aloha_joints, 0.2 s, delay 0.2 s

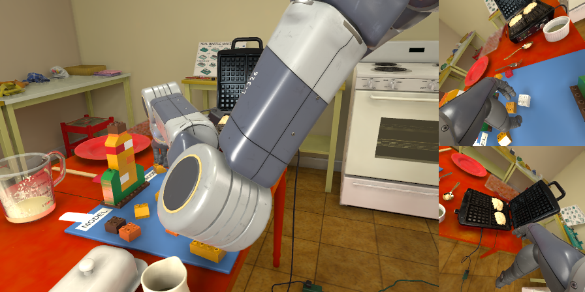R joints 15 53 61 97 -11 -113 -75, 398 -502 239, 0 0 -100, 100 -1 0, 96, tips 15 -12 123, 21 106 124, 4 106 125, -13 107 122, -28 104 102. L joints 52 38 -81 89 47 -59 -15, 500 118 79, -1 1 -100, -72 69 2, 44, tips 15 -17 125, 24 -76 126, 6 -76 125, -10 -40 66, -21 -40 60. Torso joints 626. Base. Camera -2 584 414, 58 -73 -35, -79 -62 -2
[0.905, 0.667, -1.416, 1.554, 0.814, -1.038, -0.265, 0.46, 0.015, -0.017, 0.125, 0.024, -0.076, 0.126, 0.006, -0.076, 0.125, -0.010, -0.040, 0.066, -0.021, -0.040, 0.060, 0.267, 0.929, 1.072, 1.693, -0.193, -1.966, -1.305, 1.00, 0.015, -0.012, 0.123, 0.021, 0.106, 0.124, 0.004, 0.106, 0.125, -0.013, 0.107, 0.122, -0.028, 0.104, 0.102, 0.626, 0.000, 0.000, 0.000]

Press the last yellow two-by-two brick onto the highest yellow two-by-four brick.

[0.696, 0.837, -1.304, 1.145, 1.304, -1.026, -0.917, 0.46, 0.015, -0.016, 0.125, 0.024, -0.076, 0.126, 0.006, -0.076, 0.125, -0.010, -0.040, 0.066, -0.022, -0.040, 0.059, 0.268, 0.929, 1.072, 1.695, -0.192, -1.968, -1.306, 1.00, 0.015, -0.012, 0.123, 0.021, 0.106, 0.124, 0.004, 0.106, 0.125, -0.013, 0.107, 0.122, -0.028, 0.104, 0.102, 0.626, 0.000, 0.000, 0.000]
